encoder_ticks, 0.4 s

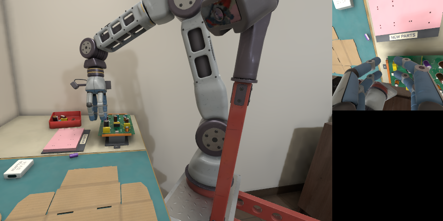R joints -11 14 107 12 71 58, 736 129 908, -23 16 -96, 58 -77 -27, 28, tips 18 -22 146, 18 22 147, -18 22 146, -18 -22 147. Torso joints 226. Base. Camera 224 591 1129, 43 -87 -26, -88 -46 8
1928,2205,3268,2188,2857,2706,28,18,-22,146,18,22,147,-18,22,146,-18,-22,147,226,0,0,2048

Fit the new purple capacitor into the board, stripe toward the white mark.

1869,2192,3279,2174,2813,2214,26,18,-20,146,18,21,146,-18,21,146,-18,-21,147,226,0,0,2048
